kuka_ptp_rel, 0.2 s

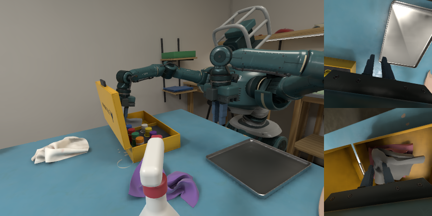R joints 109 6 -125 37 -57 76 112, 669 -128 57, 21 1 -98, -98 -6 -21, 24. L joints 126 56 -105 109 -66 98 -127, 401 252 123, 0 0 -100, -1 100 0, 20. Torso joints 259. Base. Camera 792 669 338, -38 -88 -29, -91 41 -6

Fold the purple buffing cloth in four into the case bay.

R: PTP_REL {A1 0.72, A2 -0.29, A3 0.32, A4 -0.84, A5 0.23, A6 1.25, A7 -0.40}
